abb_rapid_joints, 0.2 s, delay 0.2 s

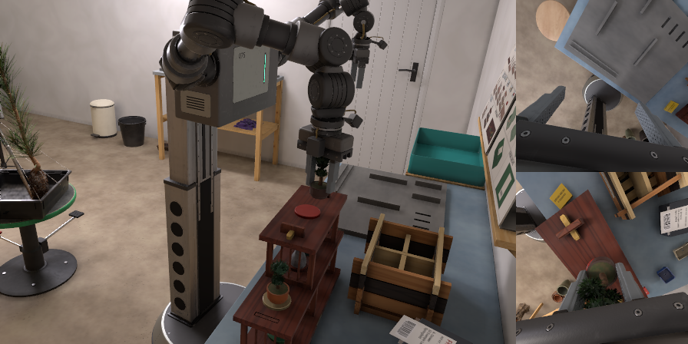R joints 125 39 -131 96 -70 25 -117, 544 -362 338, 0 0 -100, 98 -19 0, 43. L joints 148 55 -123 135 -80 34 -166, 361 358 425, 0 0 -100, 50 -87 0, 110. Torso joints 882. Base. Camera 854 -1169 732, -46 79 -40, 85 52 4
T_ROB_R: MoveAbsJ [124.6,38.5,-130.6,96.2,-69.9,24.6,-116.8], vmax, fine, tool0;
T_ROB_R: g_MoveTo 43.3;
T_ROB_L: MoveAbsJ [148.4,54.7,-123.0,135.3,-80.2,33.9,-166.0], vmax, fine, tool0;
T_ROB_L: g_MoveTo 110.0;
Set_torso [881.8];
Set_base [0.0,0.0,0.0];

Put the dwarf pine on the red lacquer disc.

T_ROB_R: MoveAbsJ [124.5,38.1,-130.5,96.1,-69.8,24.6,-117.0], vmax, fine, tool0;
T_ROB_R: g_MoveTo 33.4;
T_ROB_L: MoveAbsJ [148.6,55.1,-123.1,135.3,-80.4,33.9,-166.4], vmax, fine, tool0;
Set_base [0.0,0.0,-2.3];
